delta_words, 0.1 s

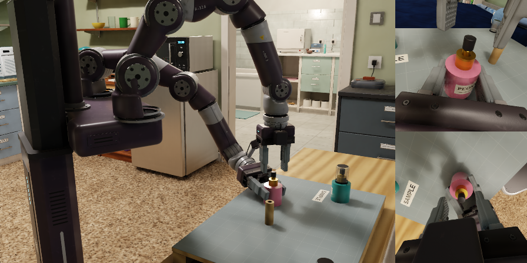R 209 378 1010, 0 100 0, -98 0 -19, 50. L 210 454 1009, 46 24 -86, -88 1 -47, 50. Base. Camera 1189, 0 26 97, 100 2 0

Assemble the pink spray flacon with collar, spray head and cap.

R right 2 up 27 near 24 tipaway 0 open 12 L right 0 tipaway 0 close 8 B500500500
